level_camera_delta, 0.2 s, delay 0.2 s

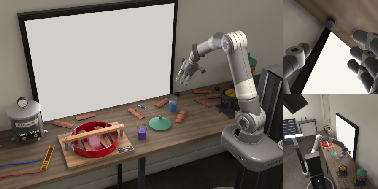R 290 1040 1963, -19 89 42, -50 28 -82, 69, tips 0 -47 176, 30 45 178, 0 45 178, -30 45 178. Base. Camera 1226, 0 51 86, 100 -1 0

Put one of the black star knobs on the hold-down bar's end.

R498500499500500500501t500500500i500500500r500500500 B495500486
